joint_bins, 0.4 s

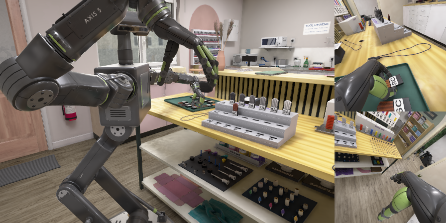R joints 54 108 -7 114 111 -93 20, 288 -422 352, 0 0 -100, 100 0 0, 96, tips 15 -12 123, 21 106 124, 4 106 125, -13 107 122, -28 104 102. L joints 69 74 -85 31 139 -99 -81, 343 589 20, -29 -31 -90, -72 69 0, 16, tips 15 -24 125, 15 -68 126, 6 -43 75, -10 -40 67, -21 -39 60. Torso joints 391. Base. Camera 297 -912 421, -10 95 -28, 99 10 -2

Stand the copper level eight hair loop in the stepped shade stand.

128 128 128 128 128 128 128 255 128 128 128 128 128 128 128 128 128 128 128 128 128 128 128 141 140 133 159 119 135 146 0 129 121 126 130 136 126 128 129 124 128 128 125 129 128 125 128 128 128 128
